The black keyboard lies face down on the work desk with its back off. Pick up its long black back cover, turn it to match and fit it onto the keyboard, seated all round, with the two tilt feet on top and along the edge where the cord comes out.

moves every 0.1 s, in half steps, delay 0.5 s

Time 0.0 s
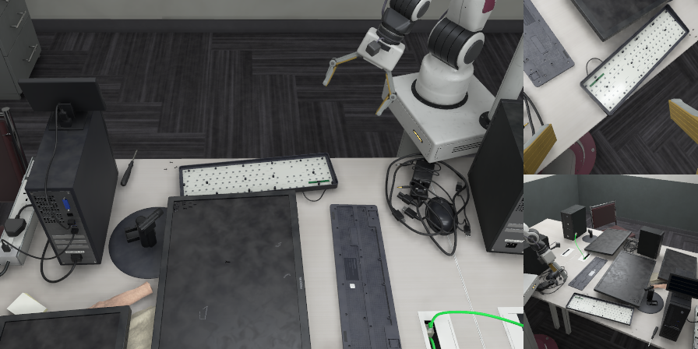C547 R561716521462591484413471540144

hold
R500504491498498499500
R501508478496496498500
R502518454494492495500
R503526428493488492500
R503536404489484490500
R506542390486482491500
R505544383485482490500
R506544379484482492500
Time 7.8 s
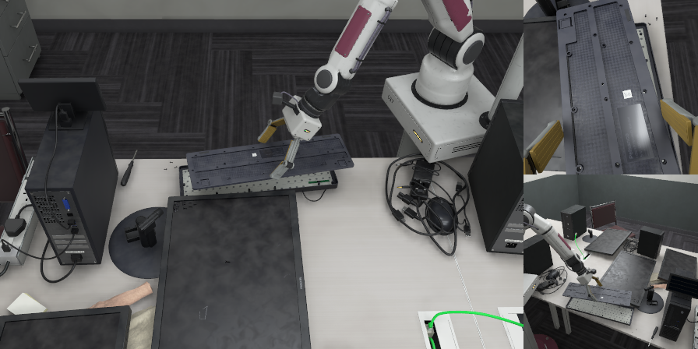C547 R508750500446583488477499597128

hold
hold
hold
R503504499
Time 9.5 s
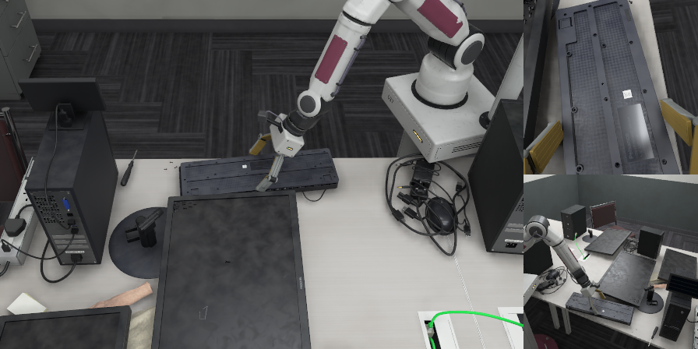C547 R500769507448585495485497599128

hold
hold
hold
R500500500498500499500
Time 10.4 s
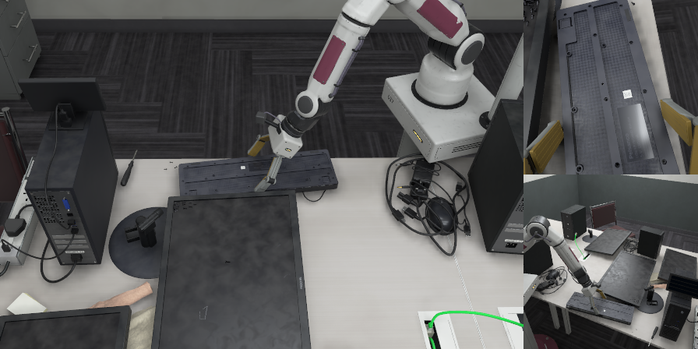C547 R499769506448585495485497599128

hold
R502506501496500500500
R500506500496500500500
R499506502493500501500
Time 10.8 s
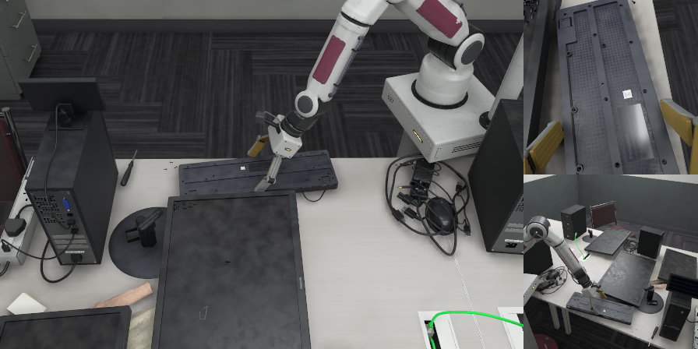C547 R499770506449586493485499599128

R499506502
R502506501496500500510
R502506501497502501507
hold
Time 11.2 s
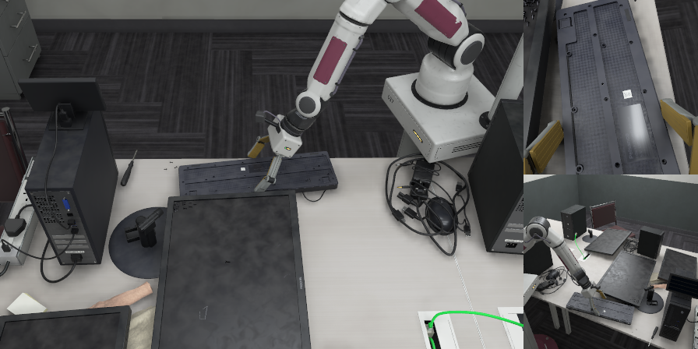C547 R499771506449585491485502599128

hold
R500502500500500500500
hold
R500498500
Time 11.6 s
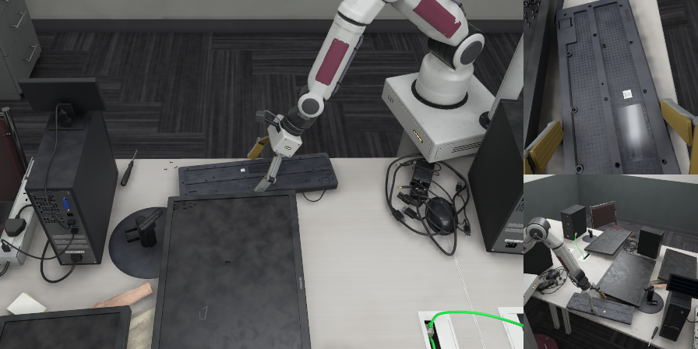C547 R499771506448585487485505599128

R500486500
R502474501503500499500
R502470501
R502478501
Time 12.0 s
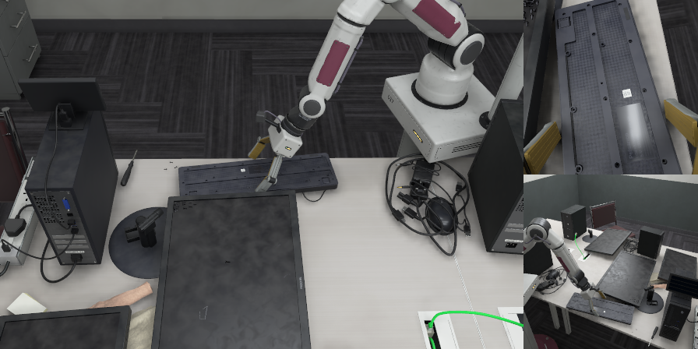C547 R499772506448585487485506599135

hold
hold
hold
R500500500500500500468
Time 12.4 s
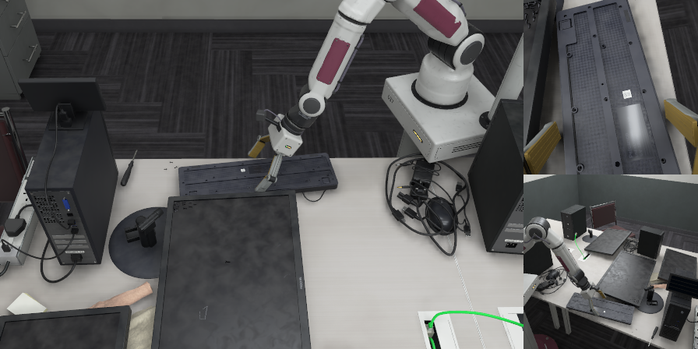C547 R499770506448585487485506599135

hold
hold
hold
hold
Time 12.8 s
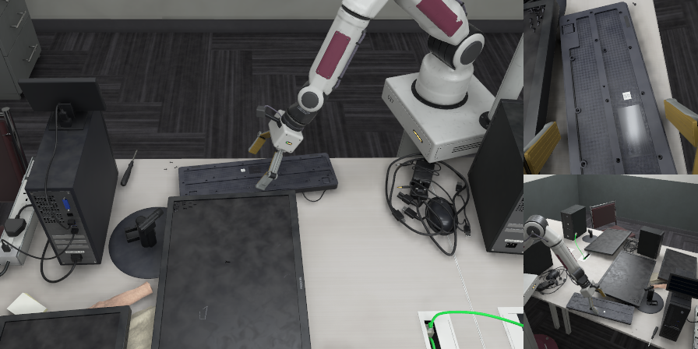C547 R499767506449585488485505599135

hold
hold
R500506500
R500512500
R500518500
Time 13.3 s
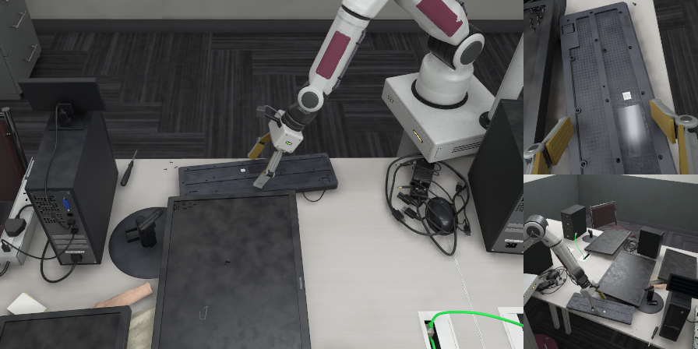C547 R499767506449585488485505599103

R500520500
R501520498
R501520498
R501524498
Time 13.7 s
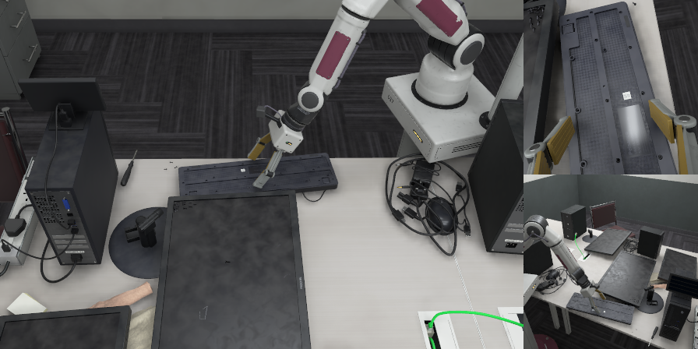C547 R499768506449585488485505599103

R501528498
R501530498
hold
hold
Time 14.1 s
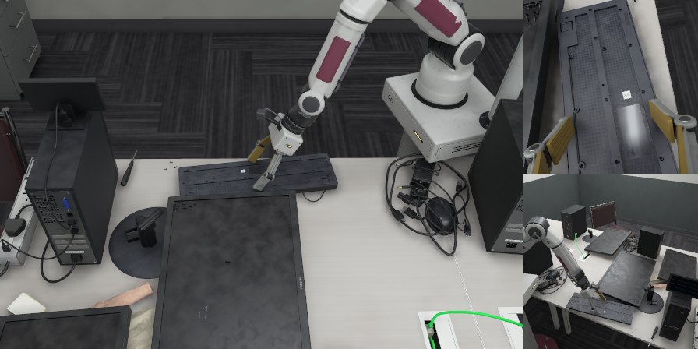C547 R499770506448585488485505599103

hold
R502520501499500497503
R502508501
R504486502
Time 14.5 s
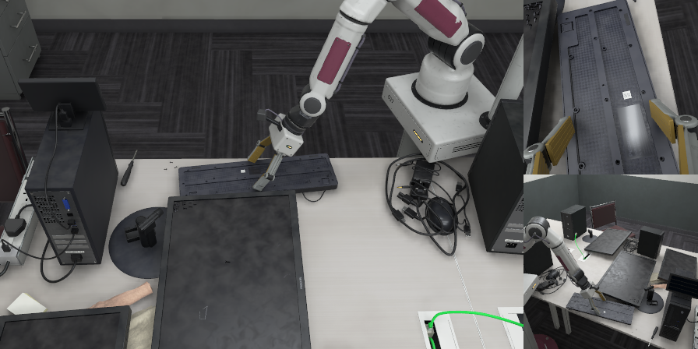C547 R499770506447584488485505599105

R505458503501500498534
R511434505
R516422508
R522424510
R524428511
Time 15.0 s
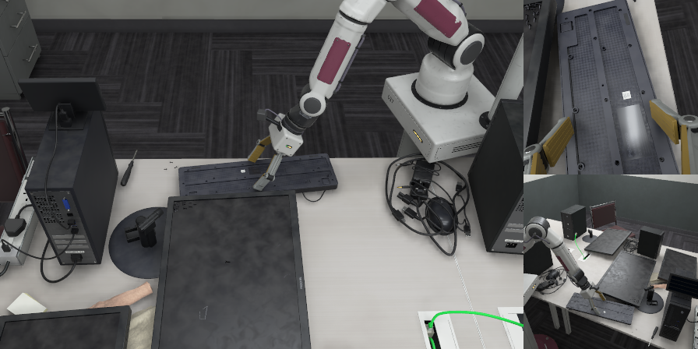C547 R499770506448584488485505599107

R522442510
R516460508
R509480504
R505492503
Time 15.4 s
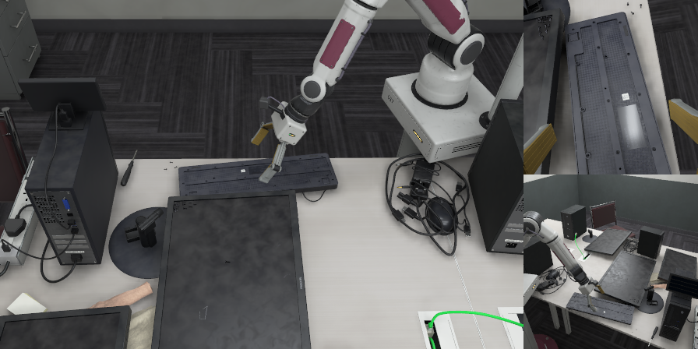C547 R501761507448585488485505599144

hold
hold
hold
hold
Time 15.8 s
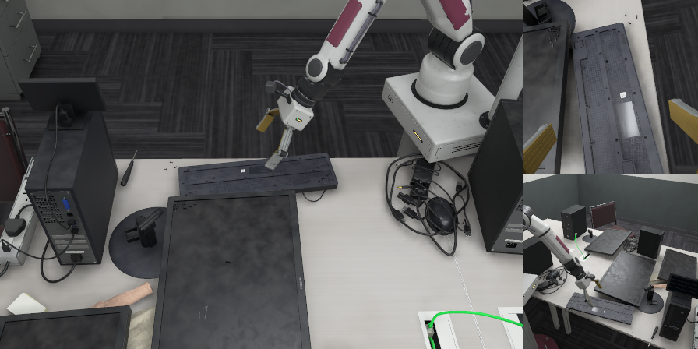C547 R505749509448585488485505599144

hold
hold
hold
hold
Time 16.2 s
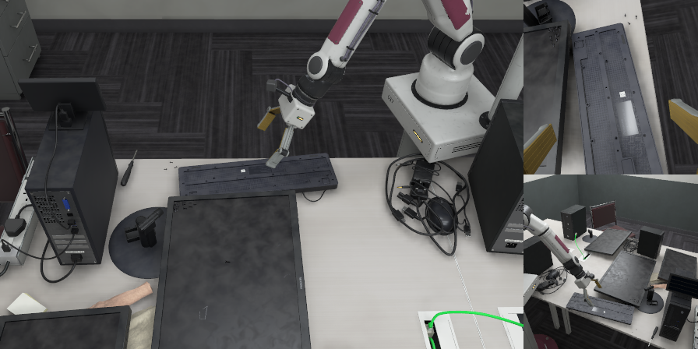C547 R505749509448585488485505599144

hold
hold
hold
hold
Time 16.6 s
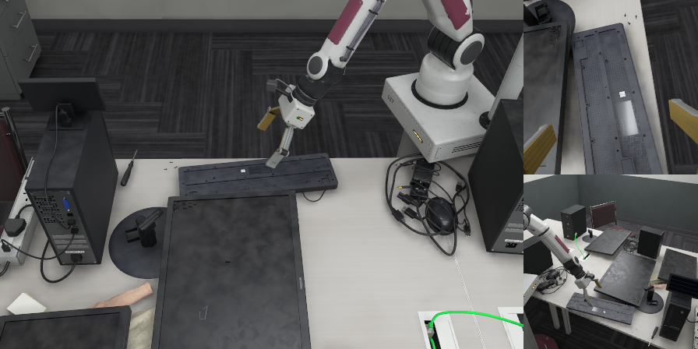C547 R505749509448585488485505599144

hold
hold
hold
hold
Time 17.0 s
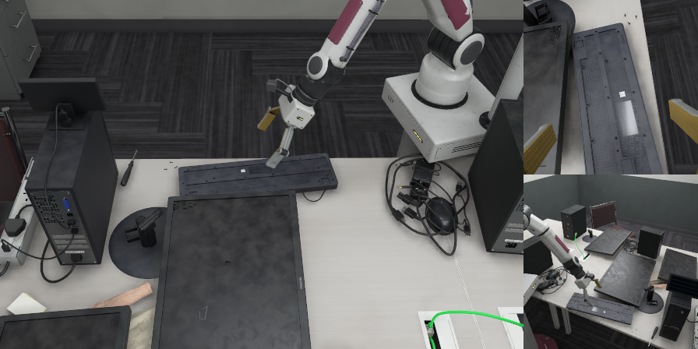C547 R505749509448585488485505599144

done
